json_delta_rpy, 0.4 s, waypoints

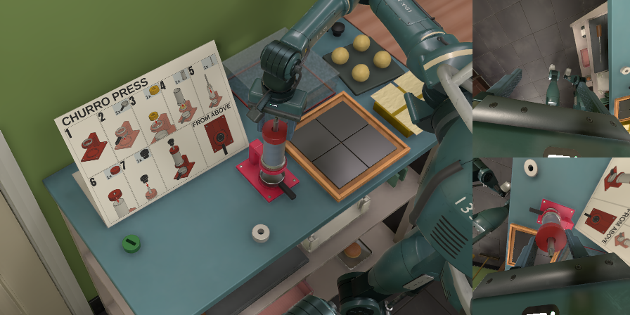R 355 -309 194, 0 0 -100, 90 -43 0, 55. L 386 228 264, 0 0 -100, 0 -100 0, 110. Base. Camera 497 507 1242, -4 -58 -81, -100 8 0

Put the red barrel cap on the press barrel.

{"right": {"position": {"x": 0.1, "y": 0.0, "z": -1.0}, "rotation": {"roll": 0.0, "pitch": 0.5, "yaw": -1.0}, "grip": 0.62}, "left": {"position": {"x": 0.2, "y": -0.1, "z": -0.1}}}
